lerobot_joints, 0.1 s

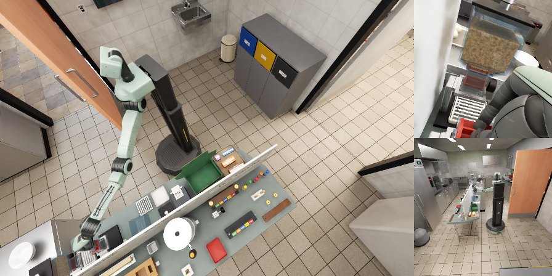R joints -37 66 41 -28 -75 66, 814 455 214, 16 23 -96, 91 -42 5, 0, tips 20 47 148, 23 63 150, 8 54 76, -13 52 67. Torso joints 573. Base. Camera 167 831 1353, -26 -33 -91, -73 68 -4
{"j1.pos": -37.1, "j2.pos": 66.3, "j3.pos": 40.6, "j4.pos": -28.5, "j5.pos": -75.1, "j6.pos": 66.1, "grip.pos": 0, "thumb_x.pos": 20.3, "thumb_y.pos": 46.6, "thumb_z.pos": 147.7, "index_x.pos": 22.9, "index_y.pos": 62.8, "index_z.pos": 149.5, "middle_x.pos": 8.0, "middle_y.pos": 54.4, "middle_z.pos": 75.8, "ring_x.pos": -13.5, "ring_y.pos": 51.6, "ring_z.pos": 67.4, "t1.pos": 573.1, "forward.pos": 0.0, "left.pos": 0.0, "turn_left.pos": 0.0}

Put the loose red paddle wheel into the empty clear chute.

{"j1.pos": -37.1, "j2.pos": 65.8, "j3.pos": 39.8, "j4.pos": -28.6, "j5.pos": -73.8, "j6.pos": 66.8, "grip.pos": 0, "thumb_x.pos": 22.4, "thumb_y.pos": 60.2, "thumb_z.pos": 142.8, "index_x.pos": 25.5, "index_y.pos": 47.1, "index_z.pos": 142.6, "middle_x.pos": 8.0, "middle_y.pos": 54.5, "middle_z.pos": 75.8, "ring_x.pos": -13.5, "ring_y.pos": 51.6, "ring_z.pos": 67.5, "t1.pos": 573.1, "forward.pos": 0.0, "left.pos": 0.0, "turn_left.pos": 0.0}
